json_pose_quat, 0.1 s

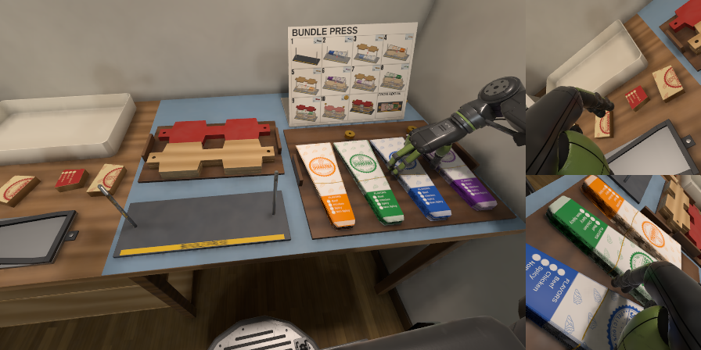R 436 -493 40, 1 0 -100, 7 100 0, 96, tips 15 -11 123, 24 103 125, 6 105 126, -10 40 66, -21 39 60. L 375 437 241, 0 0 -100, -100 0 0, 96, tips 15 12 123, 23 -106 124, 6 -106 125, -10 -40 66, -21 -39 60. Base. Head -10 49. Camera 97 -14 493, 64 -12 -76, -18 -98 0
{"right": {"position": [0.436, -0.493, 0.040], "rotation": [0.006, 0.035, 0.999, 0.001], "gripper": 0.096, "thumb": [0.015, -0.011, 0.123], "index": [0.024, 0.103, 0.125], "middle": [0.006, 0.105, 0.126], "ring": [-0.010, 0.040, 0.066], "little": [-0.021, 0.039, 0.060]}, "left": {"position": [0.375, 0.437, 0.241], "rotation": [0.001, 0.707, -0.708, 0.000], "gripper": 0.096, "thumb": [0.015, 0.012, 0.123], "index": [0.023, -0.106, 0.124], "middle": [0.006, -0.106, 0.125], "ring": [-0.010, -0.040, 0.066], "little": [-0.021, -0.039, 0.060]}, "base": [0.000, 0.000, 0.000], "head": [-0.180, 0.859]}

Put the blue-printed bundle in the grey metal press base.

{"right": {"position": [0.435, -0.493, 0.028], "rotation": [0.007, 0.036, 0.999, 0.001], "thumb": [0.015, -0.011, 0.124], "index": [0.024, 0.105, 0.125], "middle": [0.006, 0.105, 0.125], "little": [-0.021, 0.039, 0.059]}, "left": {"little": [-0.021, -0.039, 0.059]}}
